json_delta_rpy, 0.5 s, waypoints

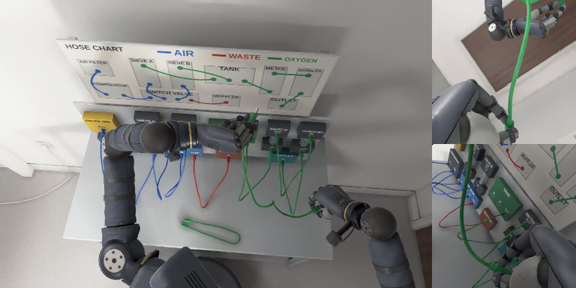R 438 -216 520, -8 5 -100, 57 82 0, 0, tips 16 37 124, 16 59 126, 7 45 63, -10 42 56, -22 41 51. L 476 36 780, 94 -32 -9, 32 95 0, 1, tips 20 -35 123, 16 -57 125, 6 -45 62, -11 -43 56, -22 -42 51. Base. Camera 116 -62 1442, 37 20 -91, 46 -89 -1

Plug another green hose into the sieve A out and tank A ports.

{"right": {"position": {"x": 0.4, "y": -0.2, "z": -0.1}, "grip": 0.01, "thumb": {"thumb_x": 3.2, "thumb_y": 28.2, "thumb_z": -13.7}, "index": {"index_x": 5.9, "index_y": -29.7, "index_z": -14.6}, "middle": {"middle_x": 0.0, "middle_y": 0.0, "middle_z": -0.2}, "ring": {"ring_x": -0.2, "ring_y": 0.2, "ring_z": -0.1}, "little": {"little_x": 0.6, "little_y": -0.4, "little_z": 0.3}}, "left": {"position": {"x": 4.5, "y": -5.0, "z": 20.7}, "rotation": {"roll": -1.5, "pitch": -4.9, "yaw": -1.7}, "grip": 0.00, "thumb": {"thumb_x": -0.1, "thumb_y": -27.0, "thumb_z": -11.8}, "index": {"index_x": 5.9, "index_y": 28.6, "index_z": -15.2}, "middle": {"middle_x": 0.0, "middle_y": 0.0, "middle_z": -0.1}, "ring": {"ring_x": -0.2, "ring_y": -0.3, "ring_z": -0.3}, "little": {"little_x": 0.4, "little_y": 0.0, "little_z": 0.0}}, "base": {"forward": 0.1, "left": 0.0, "turn_left": 0.0}}
